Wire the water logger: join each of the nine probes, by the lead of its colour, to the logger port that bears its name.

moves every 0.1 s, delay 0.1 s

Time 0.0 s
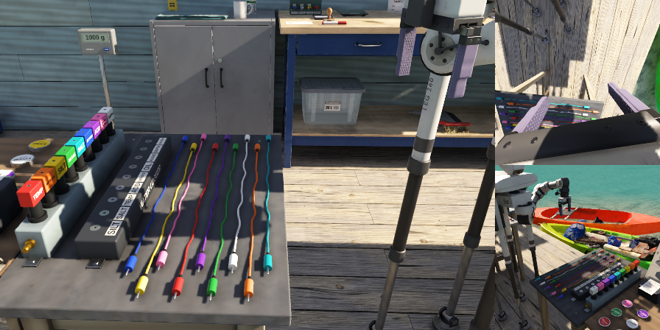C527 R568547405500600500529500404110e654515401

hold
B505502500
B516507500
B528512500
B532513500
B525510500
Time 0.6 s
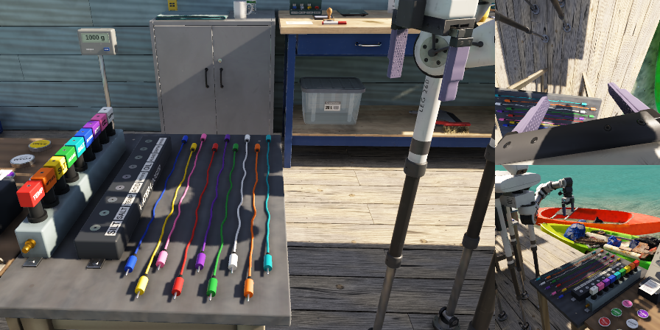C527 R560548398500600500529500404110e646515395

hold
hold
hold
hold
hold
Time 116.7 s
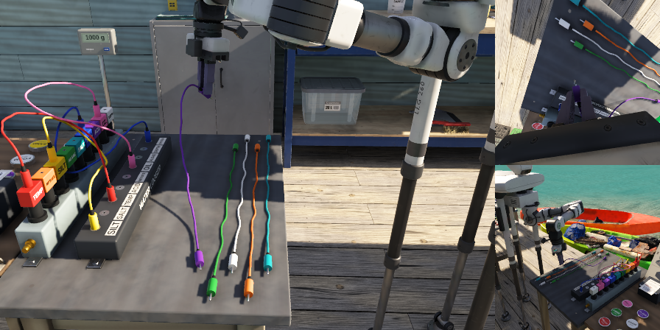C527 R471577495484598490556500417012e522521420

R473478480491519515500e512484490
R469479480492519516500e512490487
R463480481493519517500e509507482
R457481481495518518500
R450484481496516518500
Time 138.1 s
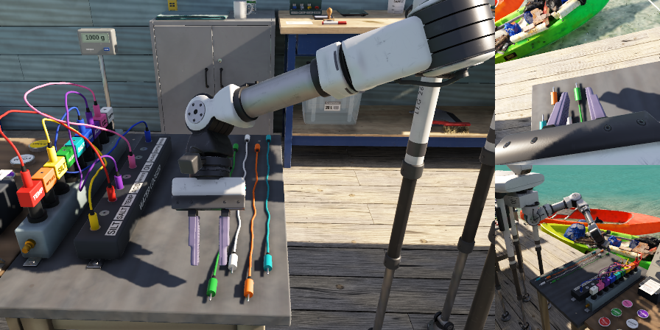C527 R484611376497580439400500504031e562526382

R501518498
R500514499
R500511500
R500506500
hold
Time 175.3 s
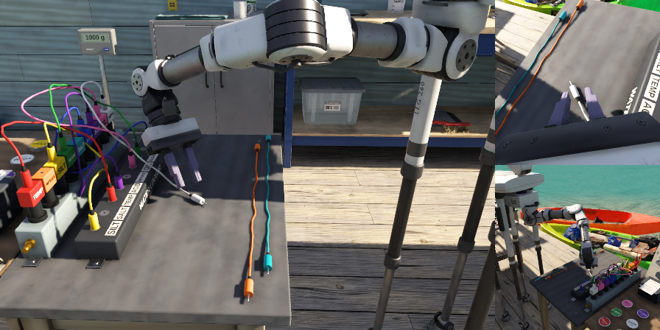C527 R470612440538580453422500437028e518531421

R507511498500485500500
R504511499500490501500
R502510500500496501484
R501506500500499500500
R500502500
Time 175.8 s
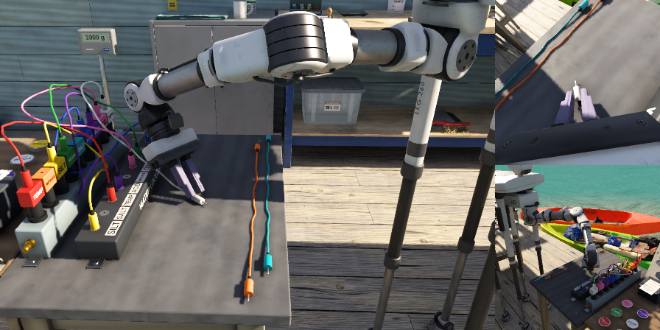C527 R473617440544580459433499426013e518535420

hold
hold
R500504500
R500508500
R499512500
R500512500
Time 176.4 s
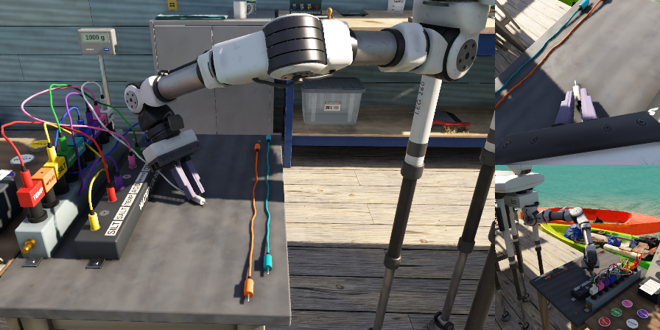C527 R473618440545580459433500426014e518537420

R500508499
R500507499501500500493
R500507499501500500493
R500507499500500501493
R500507499500500501500
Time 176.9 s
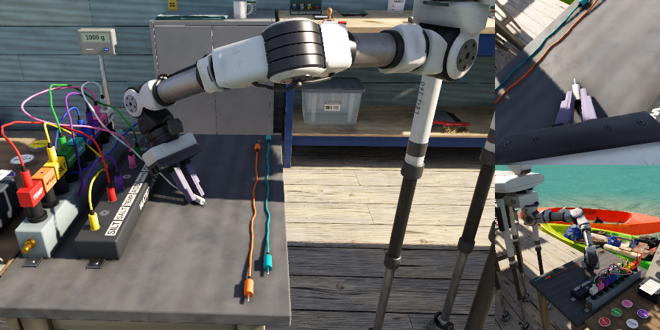C527 R472619440545580460433500426013e518538420

hold
R500507499
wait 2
R500495500501500501500e502492498
R500482502502499503500e506483494
R498470510507496509500e513476485
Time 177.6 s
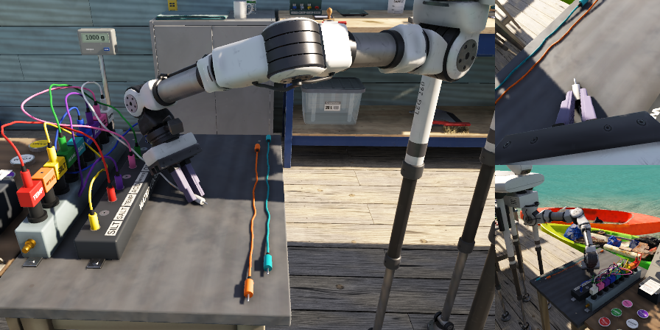C527 R472618440544580460433500425013e519534419

R496467518512494515500e519474478
R494472522514493519500
R493479524515492520500
R493482524515492520500
R492481524514492521500
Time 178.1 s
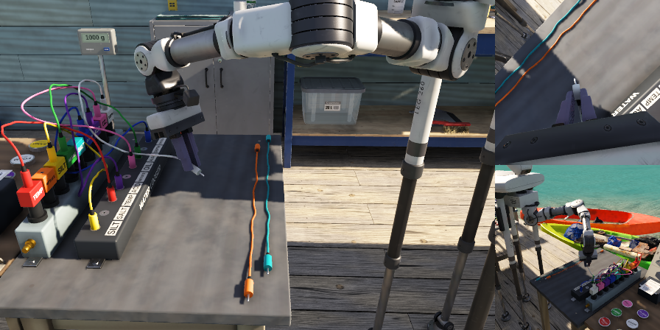C527 R469603451520597485443499418013e530524406

R491482523513491521500e524490479
R490482523512491522500e523490482
R488482523511492523500e521493484
R486483523511492523500e518495487
R484484522510491523500
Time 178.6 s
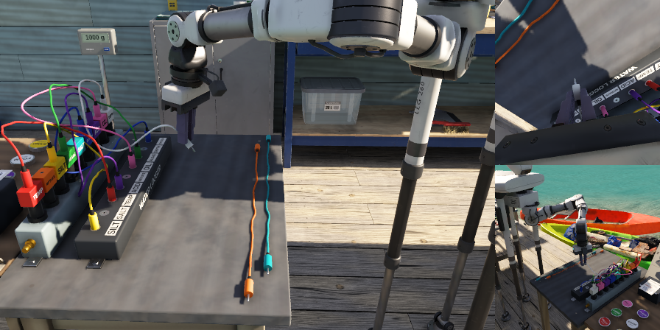C527 R464592463479598508458499409013e542519397

R481485522509490523500e507504493
R477486523508489523500e499515495
R473489522507488523500e491517501
R466494522505486523500
R462500522504486522500
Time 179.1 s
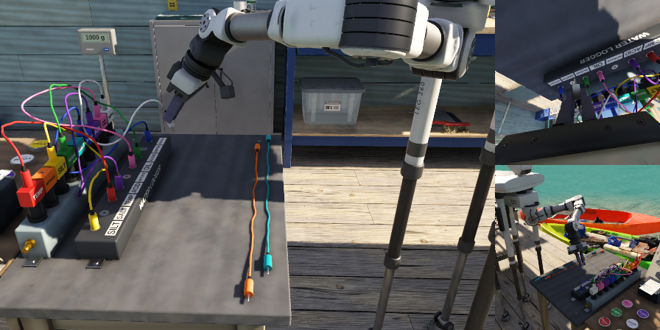C527 R452585476440578514477500403013e539525397

R463511518503488519500
R468521513501490514500
R479523507500494508500
R489520502500497504500
R496515499e497508502
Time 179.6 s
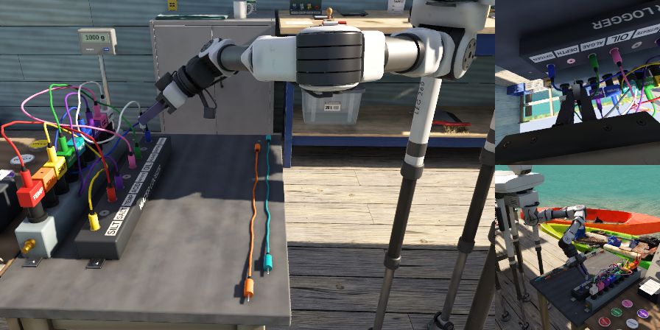C527 R437592484421560505494500400013e528539404

R499510499e498503502
R500505500
hold
hold
hold
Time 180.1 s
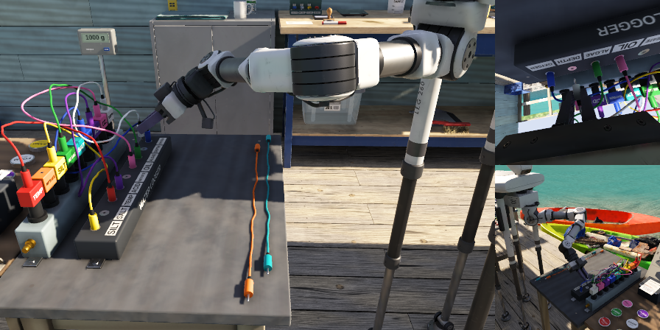C527 R436596484420560504495500400013e528540405

hold
R500505500
R500510500
R500511500
R500508500
R500507500
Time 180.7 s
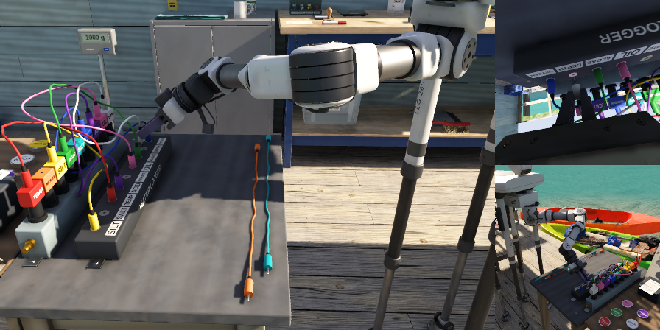C527 R436600484420560504495500400013e528543405

R500507500
R500508500
R500509500
R500510500
hold
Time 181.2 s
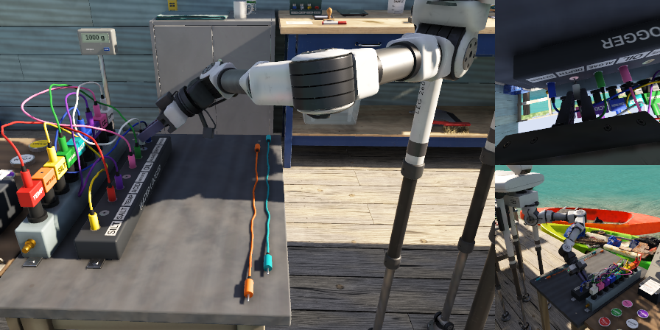C527 R436601484419558504495500400013e528546405

hold
R500503500e500494500
R500497500e499490502
R500493499
R501494499
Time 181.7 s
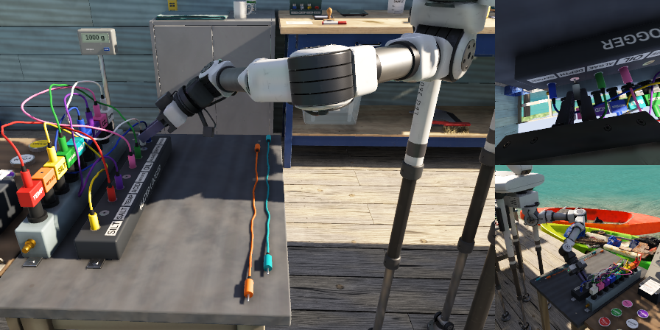C527 R436601484420560504495500400013e527543405

R501499500
R500502500
R500504500
R501505500
R501507500
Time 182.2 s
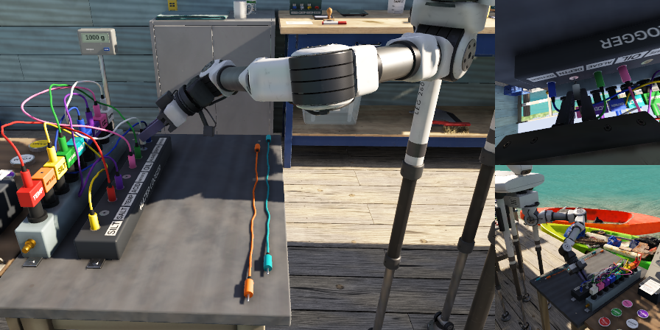C527 R437601484420560504495500400013e528544405

R500508500
hold
hold
hold
R500508499500500498500
R500512499
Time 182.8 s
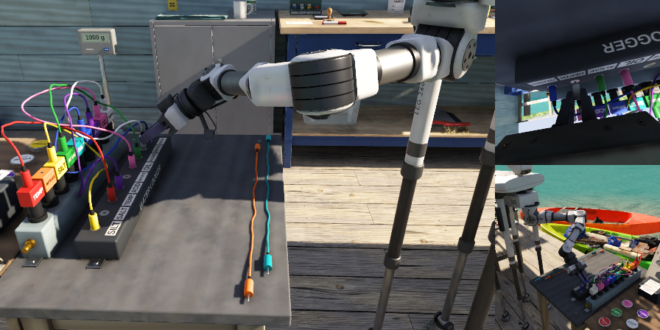C527 R437603484420559505495500400013e528546405

R500514499499500497500
R500517499499500496500
R500517499
R500514499500499496500e497500503
hold
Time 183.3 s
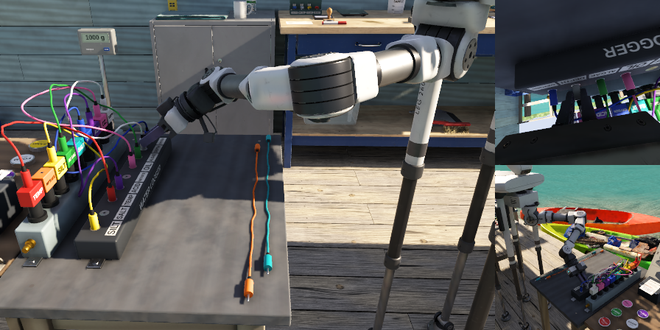C527 R437605484420560505494500400013e527547405

hold
hold
R501509499500500497500
R501504499500500498500
R501501499
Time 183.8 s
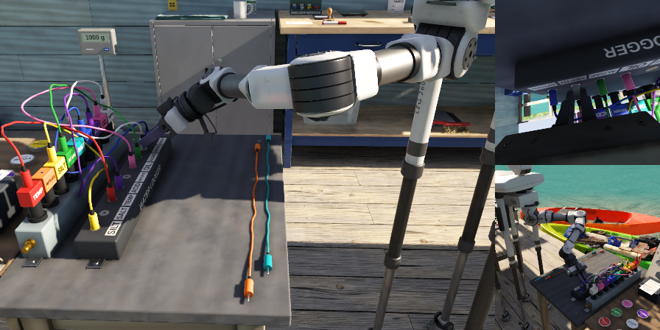C527 R437605484420560505494500400013e527546405

R501499499500500499500
hold
hold
R501498499499500500515
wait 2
R501498499500499500500
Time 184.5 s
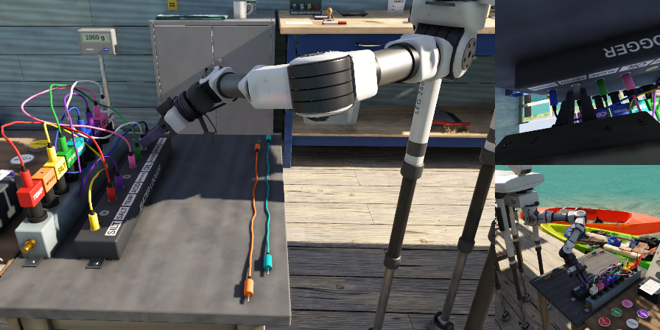C527 R437605484420560505494500400021e528546405

hold
hold
R501500500
R511493500
R522484499e508486492
R534474498500501499500e514477487
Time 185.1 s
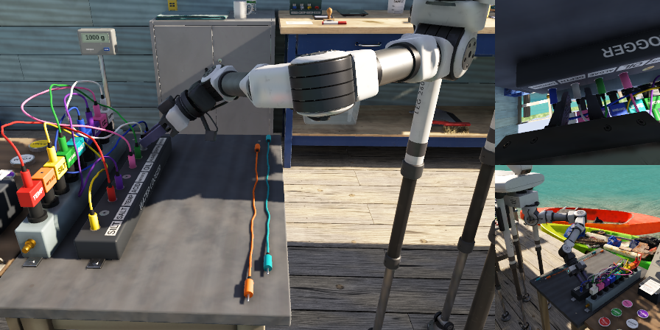C527 R440602484420560504495500400028e529543403

R542469498499503497500e519472484
R543474494498509490500e527465480
R540483489498516483504e535458479
R535491479497519480500
R530497470495519480500
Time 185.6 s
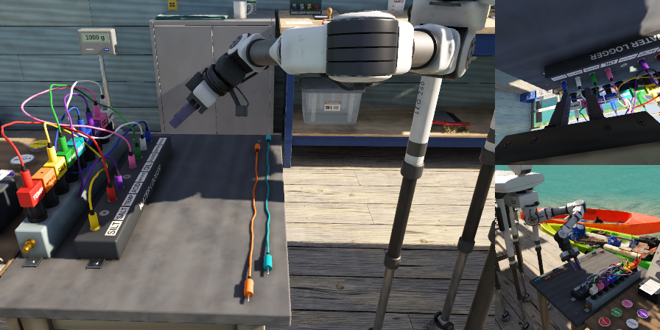C527 R461589479433573514478499402028e545524392

R525503461494519480500e534493481
R522507455493520480500e528509481
R521508452492520481500e522507486
R521507451491520482500e517501491
R520507450489520483500e511500495
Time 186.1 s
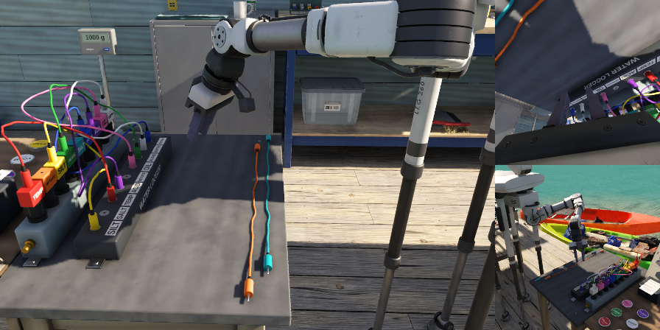C527 R473591456468593520445499416032e560523384

R519507448488520484500e507497498
R519506447487519485500e504494500
R519505447486519486500e502491502
R518506446484519487500e501490503
R517506446483519489500
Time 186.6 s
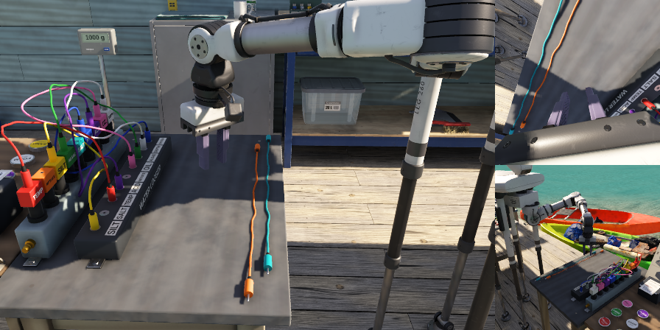C527 R484595428498600502419500442032e563520384

R517507446482519490500e505503497
R516507445482519491500
R515508446482519493500
R514509446481519494500e512499496
R513509447480519496500e516504493
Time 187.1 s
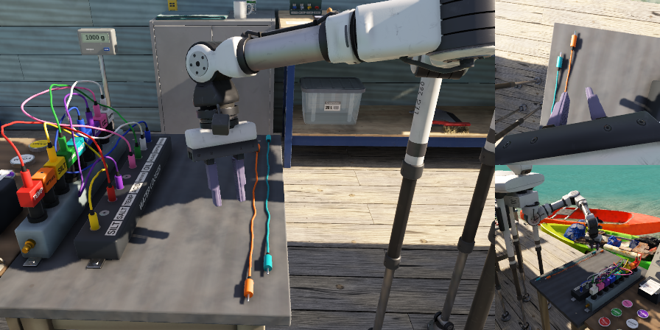C527 R492600399508594467403500474032e568520382

R512510450481518497500
R510512458484515498500
R507514469488512499500
R504514483493507500500
R502512493
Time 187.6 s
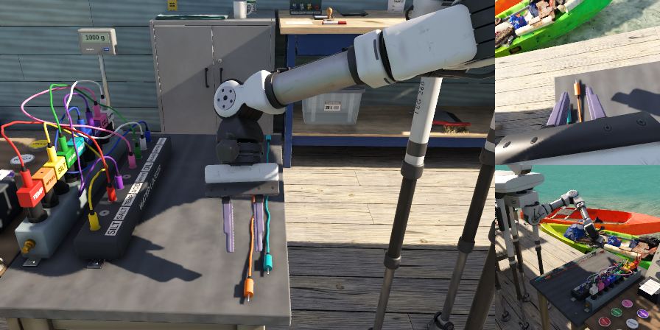C527 R497606377499580441400500502032e574522379

R500507499
hold
hold
R500500500
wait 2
R499500502500495500500
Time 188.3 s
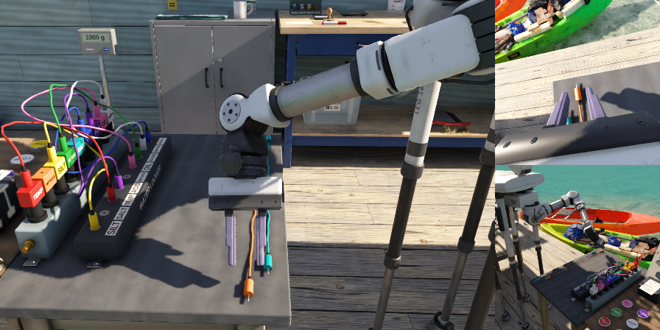C527 R497609376498580440400500503032e574523379

R499500505500489500500
R498500507500486500500
R498500507499486500500
R499500505499490500500e487502504
R499500503500494500500e492500503
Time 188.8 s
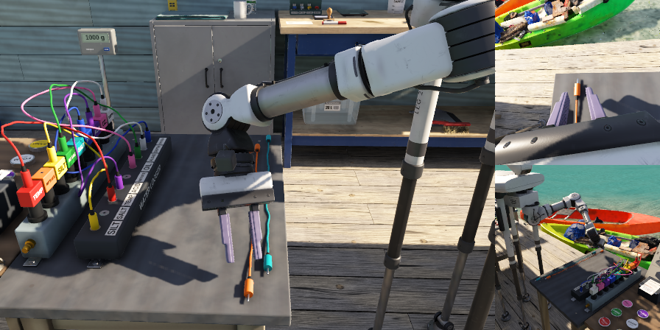C527 R497609379511580441402500481032e567525381

R499499501500497500500
hold
hold
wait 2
R502504497500505500496
R504509493500511500500
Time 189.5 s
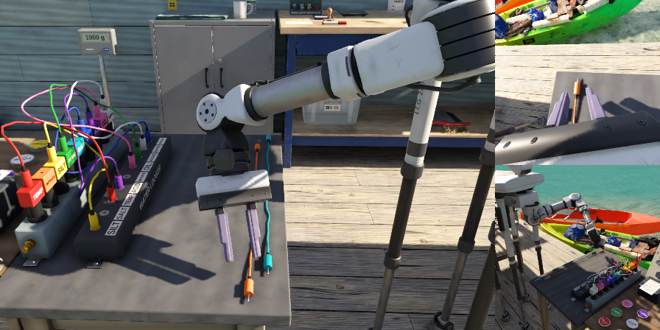C527 R496609379512580441402500480032e566525381

R504511490501515500500
R504512491501516500500
R503515493500513500500
R502517495500508500500
R501515498
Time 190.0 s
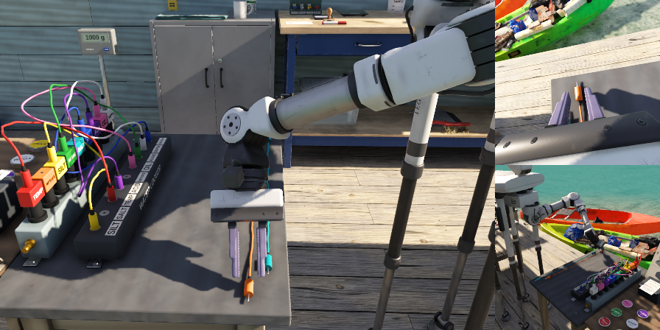C527 R498616375497580440400500504028e574527378

R501511499
R499506500e498501500
R500504500500500500473e497500501
Re499501500
hold
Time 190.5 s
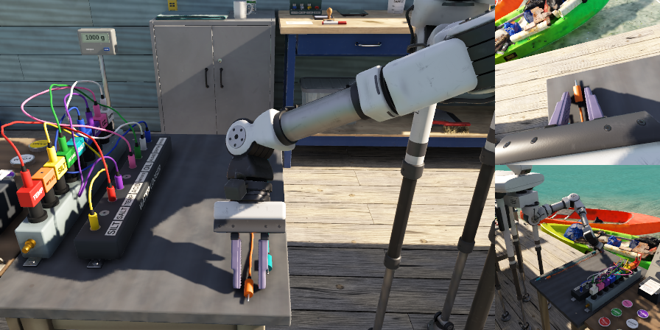C527 R499619375496579439400500506027e574528378

hold
hold
hold
hold
hold
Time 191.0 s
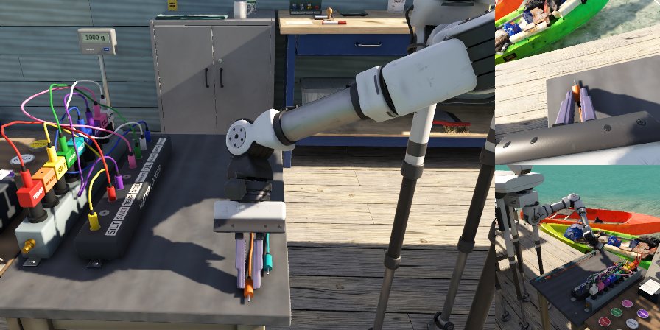C527 R498619375496579439400499506012e573528378

hold
hold
R501491500
R501479501502498499500
R502469505508492500500
R503466510514485501500e509486502
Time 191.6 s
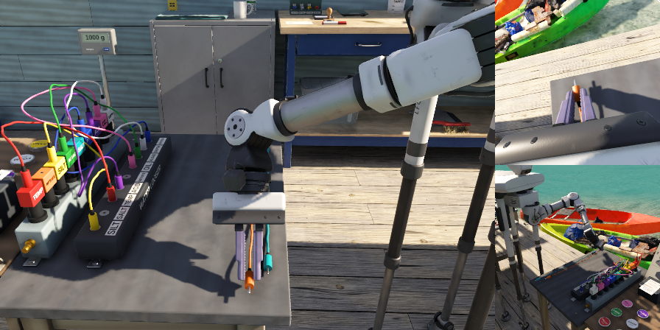C527 R499611376499583444400500501012e576524378

R501466512517481502500e507489502
R497467514517481502500e505493501
R493469515517481503500e502498500
R488471514517480505500e499500500
R482473514516480507500
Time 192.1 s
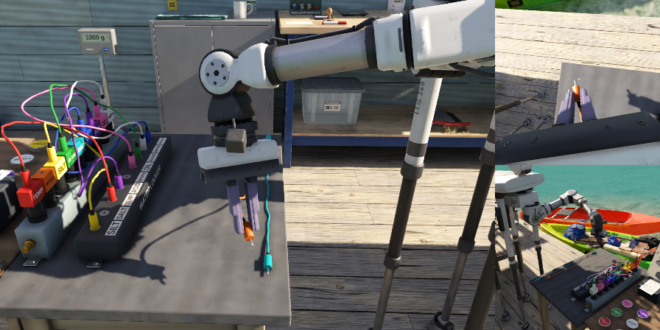C527 R496593382509596475406500465012e578521378

R478475514516481508500
R473478514515481509500
R469479514514481510500
R467480514513481511500
R466480513513481512500e493504501
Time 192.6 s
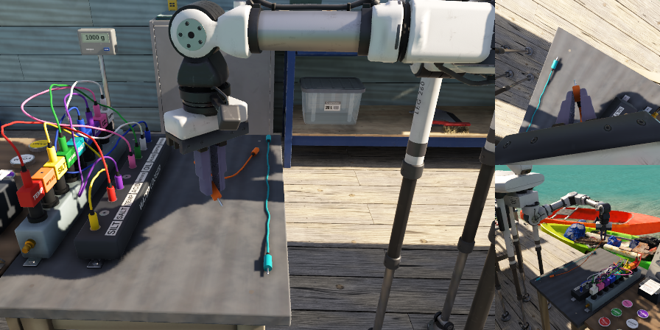C527 R481581390496600504425500434012e574525378

R465480513512481513500
R463478513511481514500
R461479514510481515500
R458480514509481516500e494503501
R453481515508481518500e491502502
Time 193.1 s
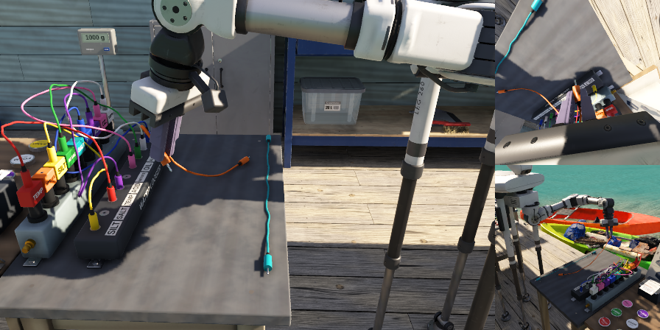C527 R461569397467593518453500412012e570527379

R449482517507482518500e487502504
R445485519505484518500e480501507
R443487519504485518500e476501509
R442488521503487517500e472501512
R443491520502489516500e469501515
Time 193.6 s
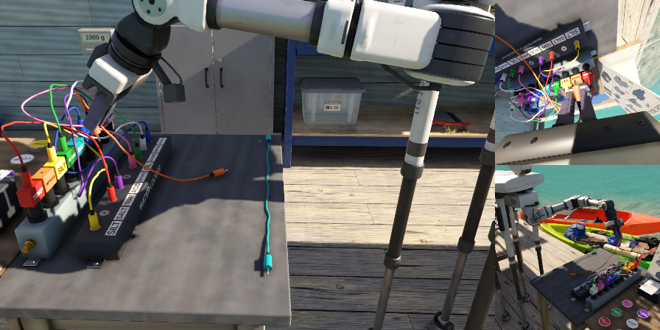C527 R432561408435575513481501402012e558528384

R444499519501490516500e467503517
R448508517501490514500
R463522512500493510500
R478532505499497505500
R489531501e492516503
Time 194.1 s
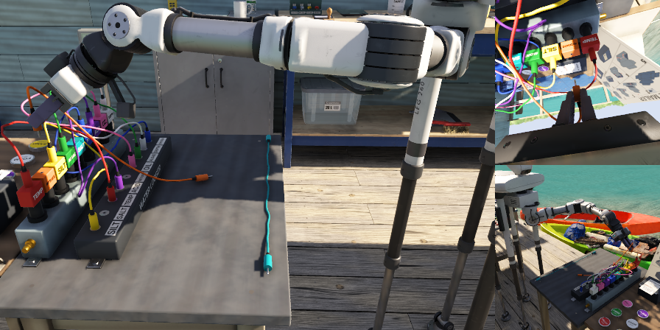C527 R409568415421561505495500400012e544534391

R495524500500500501500e496510501
R498515500
R500509500
R500505500
hold
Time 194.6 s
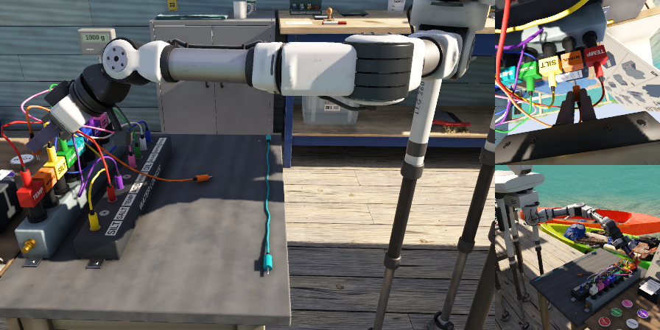C527 R408576416420560505494500400012e543537391

hold
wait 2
R500505498
R499511497
R499511498
R500508500
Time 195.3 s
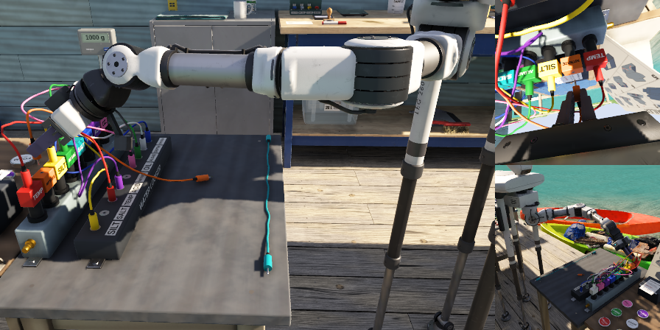C527 R408579415420560505494500400012e543539391

R501507501
R500507500
R500508499
R500509499
hold
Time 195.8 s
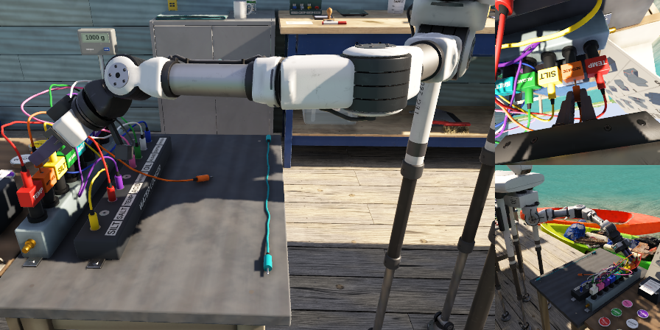C527 R408582415420559505494500400012e543541391

hold
hold
R499508499499499498500
R499512499
R499514499500500497500e496500503
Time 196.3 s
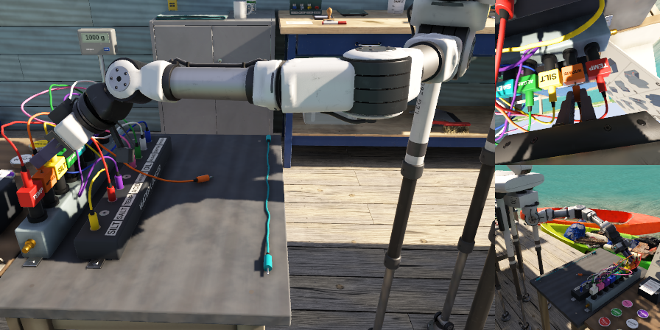C527 R408583415420560504495500400012e542542391

R499518498500500496500
R499519498
R499519498
hold
hold
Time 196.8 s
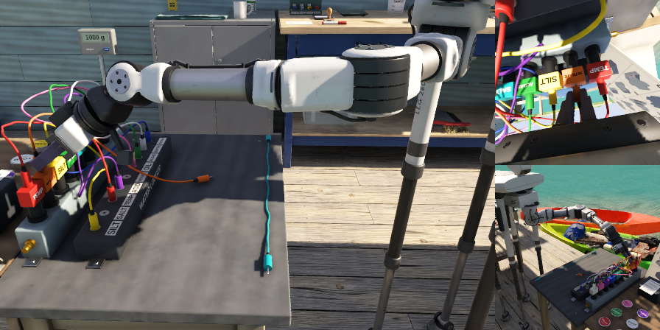C527 R408584415420560505494500400012e542542391

hold
R499509499
R499504499500499498500
R499501499500500500500
R499499499
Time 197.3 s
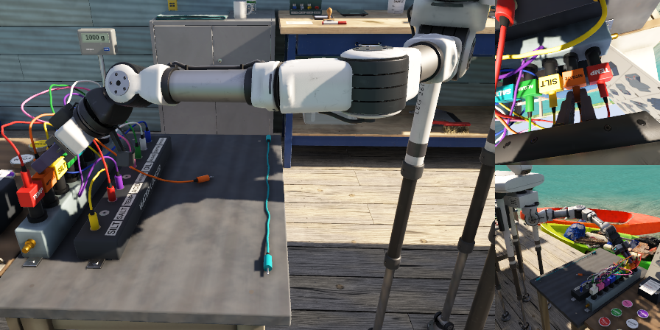C527 R408585415421561505494500400012e542542391

R499498499
hold
hold
R499498499500499500516
hold
hold
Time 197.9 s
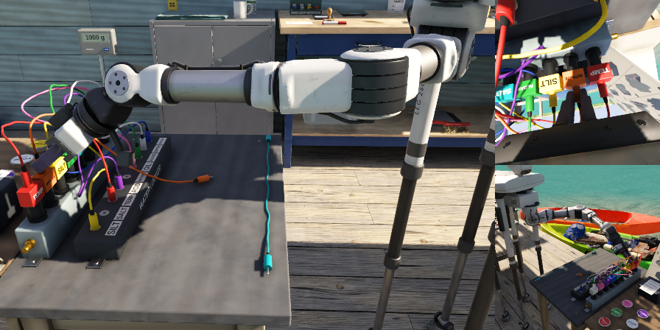C527 R408585415421561505495500400013e542542391

hold
hold
hold
R506496499
R516489499
R527480498
